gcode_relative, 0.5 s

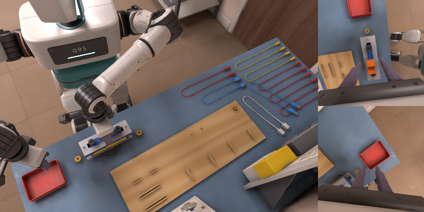R 485 -217 133, 0 0 -100, -56 -83 0, 32. L 443 3 133, 0 0 -100, -98 -19 0, 68. Base. Camera 759 33 923, -40 22 -89, 34 94 8

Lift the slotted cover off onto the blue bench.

T2 G91 G1 X-0.4 Y-0.2 Z-29.9 A0.0 B0.0 C0.0 S67.9
